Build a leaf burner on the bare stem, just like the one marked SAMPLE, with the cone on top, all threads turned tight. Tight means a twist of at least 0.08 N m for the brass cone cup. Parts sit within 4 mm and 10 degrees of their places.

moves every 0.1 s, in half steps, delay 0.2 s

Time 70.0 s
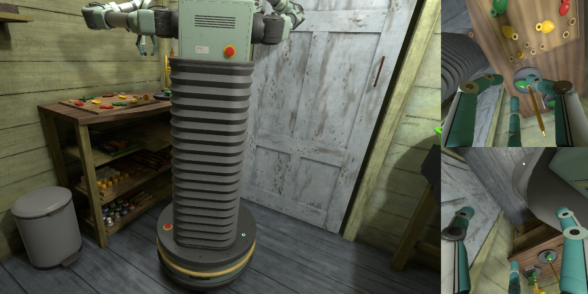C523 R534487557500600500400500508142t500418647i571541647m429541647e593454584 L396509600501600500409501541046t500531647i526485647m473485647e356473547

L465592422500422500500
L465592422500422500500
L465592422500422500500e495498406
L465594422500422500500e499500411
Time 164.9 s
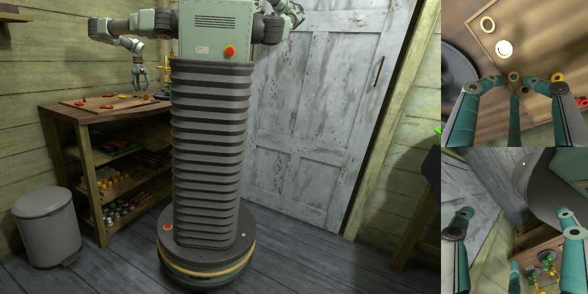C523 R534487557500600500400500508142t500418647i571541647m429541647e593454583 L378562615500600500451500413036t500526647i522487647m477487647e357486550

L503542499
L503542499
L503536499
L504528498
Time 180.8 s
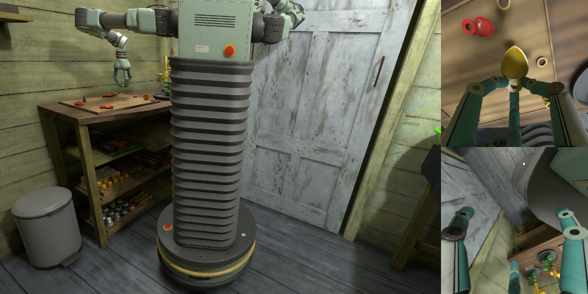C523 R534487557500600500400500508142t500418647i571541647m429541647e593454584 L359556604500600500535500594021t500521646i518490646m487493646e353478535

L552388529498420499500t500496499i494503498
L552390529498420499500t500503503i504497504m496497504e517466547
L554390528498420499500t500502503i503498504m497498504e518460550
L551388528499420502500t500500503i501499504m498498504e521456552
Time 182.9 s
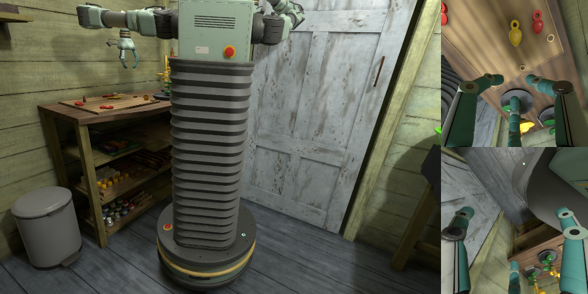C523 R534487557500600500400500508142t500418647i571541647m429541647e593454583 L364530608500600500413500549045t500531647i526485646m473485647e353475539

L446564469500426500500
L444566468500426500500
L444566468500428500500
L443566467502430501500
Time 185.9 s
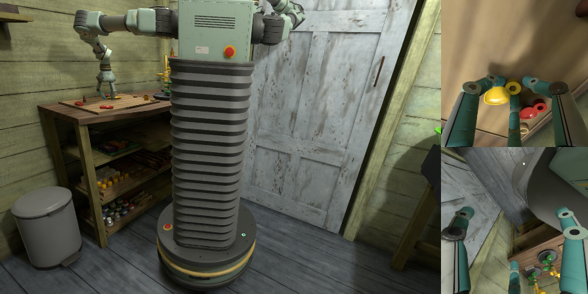C523 R534487557500600500400500508142t500418647i571541647m429541647e594454583 L338574595500600500412500453033t500524647i522487646m479488647e352482534

Lt500495500i496502500m505503499
Lt500495500i496503500m503502499
Lt500495500i500500499m501500499
Lt500498499i497502498m504502498
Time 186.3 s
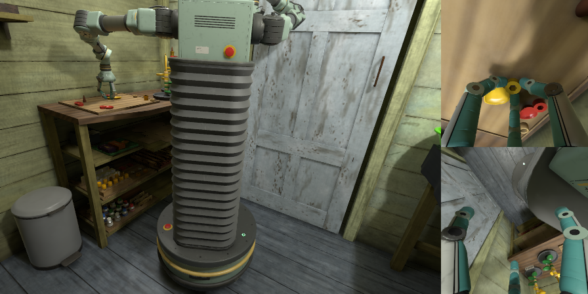C523 R534487557500600500400500508142t500418647i571541647m429541647e594454583 L338573595500600500412500453023t500518647i519489647m483491647e352482534

Lt500496497i493504496m509505496
Lt500493496i488507495m513508494
Lt500492496i487507495m513507494
hold
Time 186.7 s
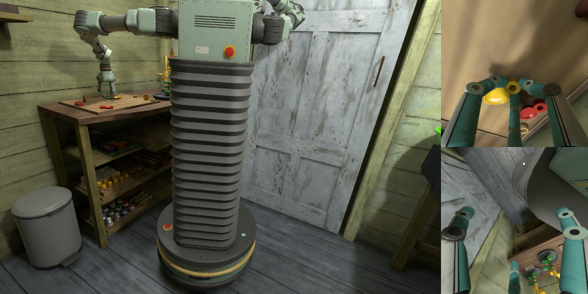C523 R534487557500600500400500508142t500418647i571541647m429541647e594454583 L338574595500600500412500453021t500516646i518490646m484491647e352482534

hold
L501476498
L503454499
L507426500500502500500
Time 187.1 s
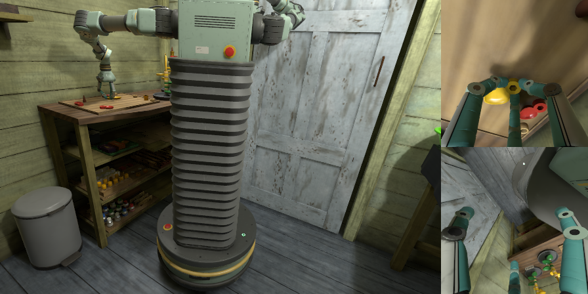C523 R534487557500600500400500508142t500418647i571541647m429541647e594454583 L338573595500600500412500453020t500516646i518490647m484492647e352482534

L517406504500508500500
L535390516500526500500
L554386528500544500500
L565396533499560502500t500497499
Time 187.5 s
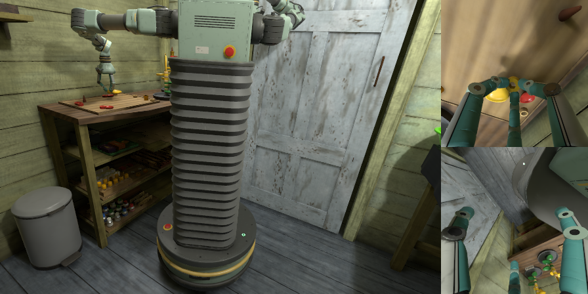C523 R534487557500600500400500508142t500418647i571541647m429541647e594454583 L339562596500600500411500454018t500516646i517491646m485492646e352480529

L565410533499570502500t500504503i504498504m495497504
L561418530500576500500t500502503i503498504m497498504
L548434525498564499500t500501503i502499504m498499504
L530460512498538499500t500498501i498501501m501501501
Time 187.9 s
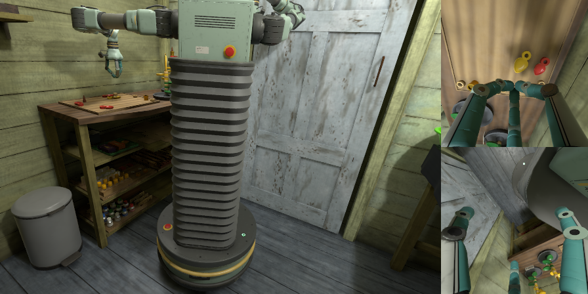C523 R534487557500600500400500508142t500418647i571541647m429541647e594454583 L349543601499600500401499487002t500510644i508495643m494496643e352478530

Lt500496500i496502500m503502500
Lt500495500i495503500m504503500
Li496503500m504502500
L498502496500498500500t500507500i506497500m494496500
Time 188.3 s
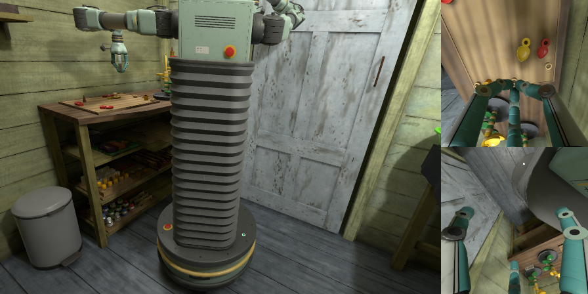C523 R534487557500600500400500508142t500418647i571541647m429541647e593454583 L355535605500600500401500516002t500509646i509495647m492496646e352477534

L488516492500492500500t500516499i513492499m486492499
L477532487500480500500t500520499i517490499m483490499
L468548484500460500500t500514500
L462556482502444501500
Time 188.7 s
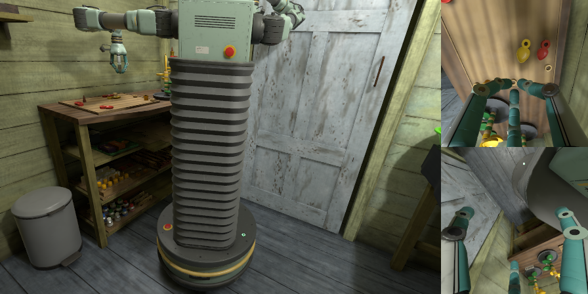C523 R534487557500600500400500508142t500418647i571541647m429541647e593454583 L354537604500600500401500513018t500518646i514492646m486492646e352477534

L458560480502434501500
L458560480502432501500
L458560480500430500500
L460560481500436500500
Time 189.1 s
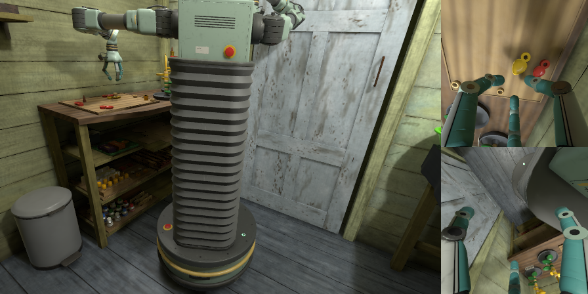C523 R534487557500600500400500508142t500418647i571541647m429541647e593454583 L346548601500600500402500478040t500528647i525486646m476486646e352479532

L462556482502450501500
L468546484502466501500
L480526490
hold
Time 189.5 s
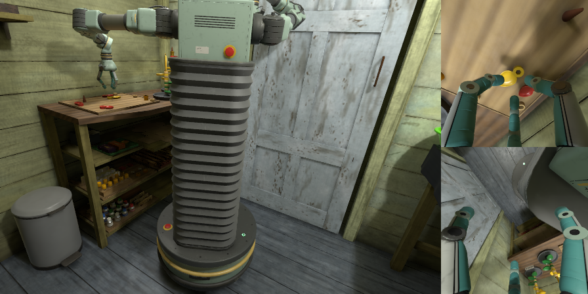C523 R534487557500600500400500508142t500418647i571541647m429541647e594454583 L340559599500600500416500446041t500528647i525486646m476486646e352480532

hold
L502496497500500500500
hold
L502500497
L502516497500498500500
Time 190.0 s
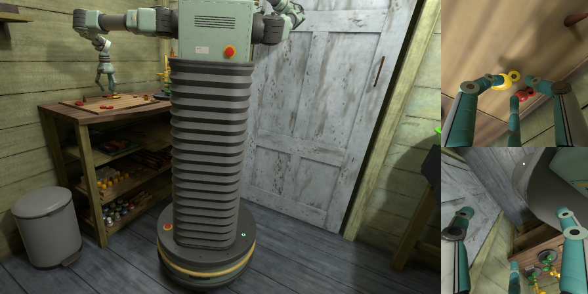C523 R534487557500600500400500508142t500418647i571541647m429541647e594454583 L337562598500600500420500440041t500528647i525486646m476486646e352480532

L502530497500496500500
L502540497
L501542498
L501536498
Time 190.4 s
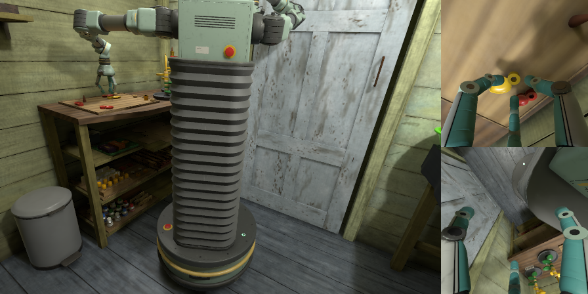C523 R534487557500600500400500508142t500418647i571541647m429541647e594454583 L337566597500600500421500438041t500528647i525486646m476486646e352481533

L501526498
L501512498
L502502497
hold
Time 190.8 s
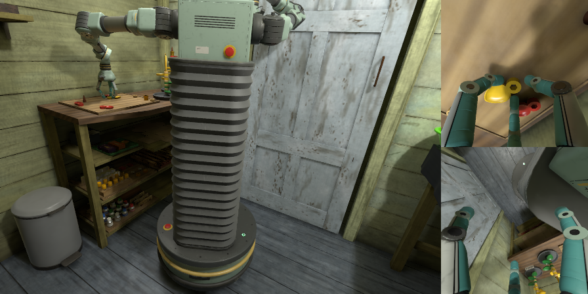C523 R534487557500600500400500508142t500418647i571541647m429541647e594454583 L337573597500600500421500438041t500528647i525486646m476486646e353483536

hold
hold
Lt500495500i496502500m503502500
hold
Lt500495500i496502500m503502500
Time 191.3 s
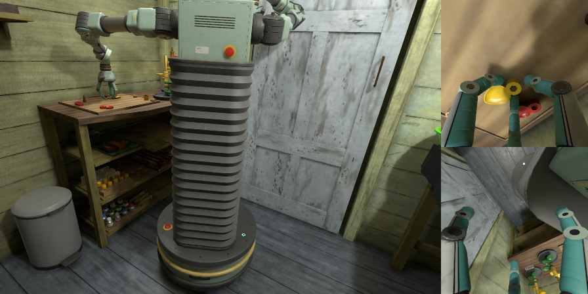C523 R534487557500600500400500508142t500418647i571541647m429541647e594454583 L337574597500600500421500438041t500528647i525486646m476486646e353483536

Lt500495500i496502500m503502500
Lt500495500i496502500m503502500
Lt500495500i496502500m503502500
Lt500495500i496502500m504502500
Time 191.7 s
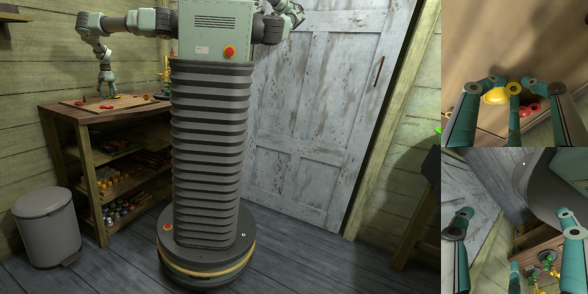C523 R534487557500600500400500508142t500418647i571541647m429541647e594454583 L337573597500600500421500438031t500522647i521488646m479488646e353483536

Lt500495500i496503500m504502500
Lt500495500i496503500m504502500
Lt500498499i497502499m503501499
Lt500495497i493504496m507504496
Lt500492495i489506493m511506494
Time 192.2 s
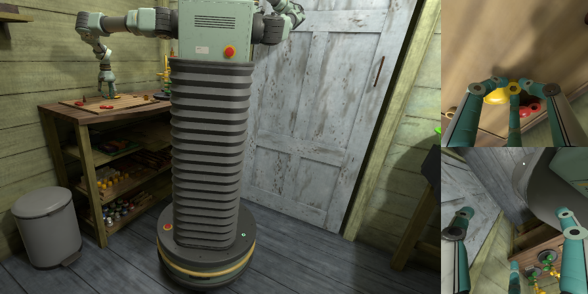C523 R534487557500600500400500508142t500418647i571541647m429541647e594454583 L337573597500600500421500438022t500516647i517490647m482490647e353483536

Li489506494
hold
hold
L501492498
L501488498
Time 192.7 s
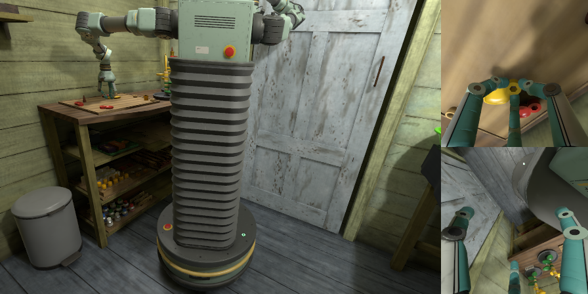C523 R534487557500600500400500508142t500418647i571541647m429541647e594454583 L337574597500600500421500438020t500516646i516491646m483490646e353483536

L501482498
L501478498
L502472497
L504470498
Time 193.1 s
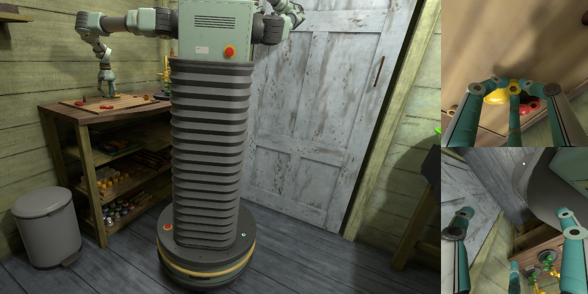C523 R534487557500600500400500508142t500418647i571541647m429541647e594454583 L337572597500600500421500438020t500516646i516491646m483490646e353483535

L503470499
L501474498
hold
L502490497
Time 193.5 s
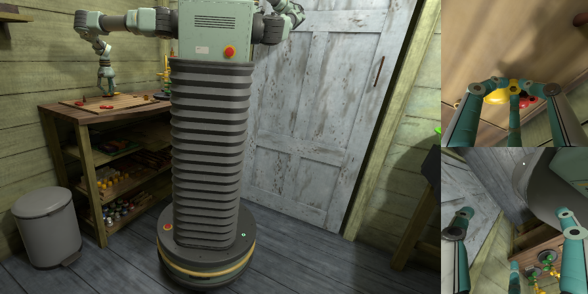C523 R534487557500600500400500508142t500418647i571541647m429541647e594454583 L337567597500600500421500438020t500516646i516491646m483490646e352481534

hold
hold
hold
L504476501
L509456501500502500500
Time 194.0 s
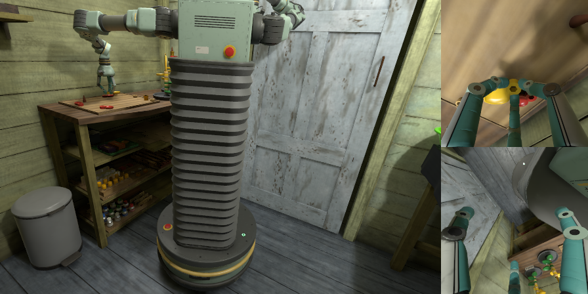C523 R534487557500600500400500508142t500418647i571541647m429541647e594454583 L337566597500600500421500438020t500516646i516491646m483490646e352481533

L521430509500512500500
L536416514500526500500
L551408524500546500500
L561408528500562500500
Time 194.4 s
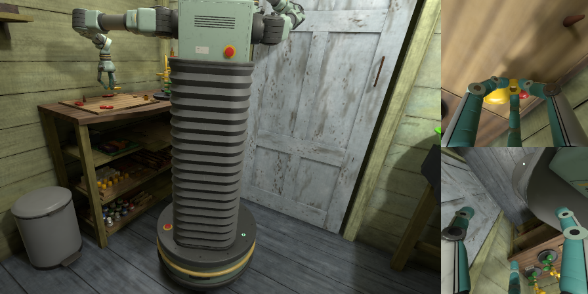C523 R534487557500600500400500508142t500418647i571541647m429541647e594454583 L339558598500600500419500442020t500516646i516491646m483490646e352480531

L561414530500572500500
L558420528500576500500
L556426527500576500500
L556428527500576500500
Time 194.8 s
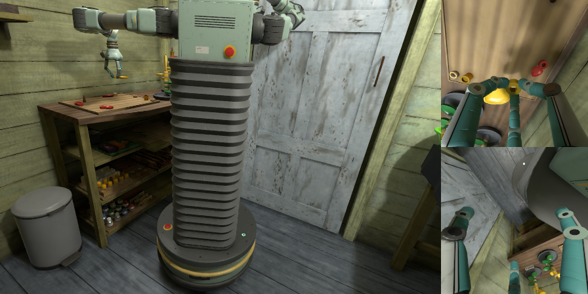C523 R534487557500600500400500508142t500418647i571541647m429541647e594454583 L349542604500600500403500478020t500516646i516490646m483490646e352478532

Re498500499 L556426524500578500500e508482539
L556426524500578500500
L555424526500578500500
L555426526500576500500
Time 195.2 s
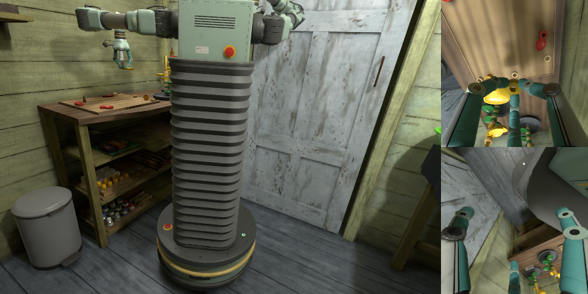C523 R534487557500600500400500508142t500418647i571541647m429541647e593454583 L358530608500600500402500521020t500516646i516490646m483490646e353477538

L555426526500576500500
L556428524500576500500
L557428526500578500500
L559430527500578500500
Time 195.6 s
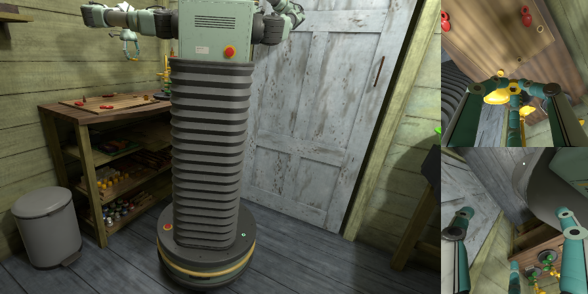C523 R534487557500600500400500508142t500418647i571541647m429541647e593454583 L369515614500600500428500569020t500516646i516490646m483490646e356472545

L562434529500578500500
L566440531499576502500
L571448534499576502500
L576456538500576500500
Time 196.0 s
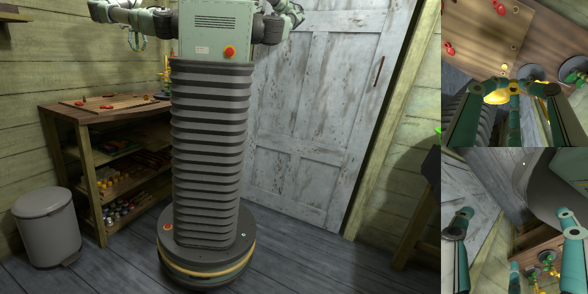C523 R534487557500600500400500508142t500418647i571541647m429541647e593454583 L380503620500600500470500595020t500516646i516490646m483490646e360465554

L581466541500578500500
L587474542500576500500
L595482548500568500500
L600490551500556500500
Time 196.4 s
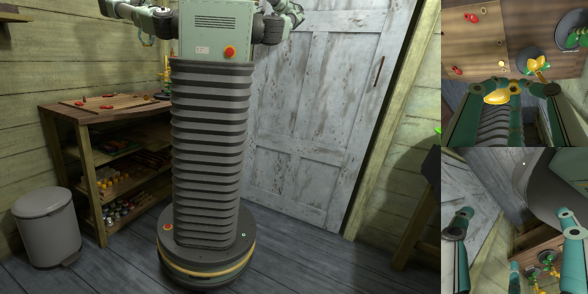C523 R534487557500600500400500508142t500418647i571541647m429541647e593454584 L392497626500600499512501599020t500516646i516490646m483490646e367458564

L594494547501538498500
L576496538501522498500
L546496521
hold
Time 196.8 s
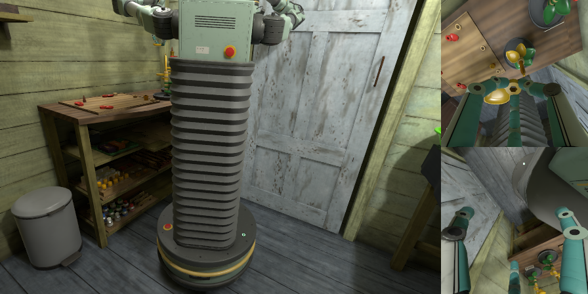C523 R535487558500600500400500508142t500418647i571541647m429541647e593454584 L411495637500600499550501587020t500516646i516490646m483490646e377454576

hold
hold
L501498498
L503500499
